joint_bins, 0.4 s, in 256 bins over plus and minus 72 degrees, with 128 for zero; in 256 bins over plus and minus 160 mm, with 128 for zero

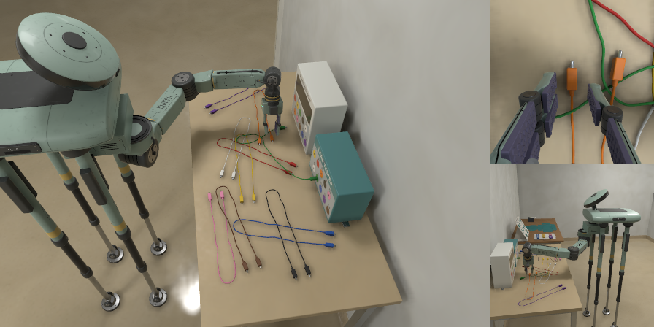R joints -67 91 83 79 -104 -94 77, 755 210 46, -1 -24 -97, -100 3 0, 34. Torso joints 608. Base. Camera 477 -896 1175, 9 63 -77, 99 -14 0

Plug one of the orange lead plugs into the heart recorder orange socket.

128 125 129 128 131 130 128 73 128 128 128 128
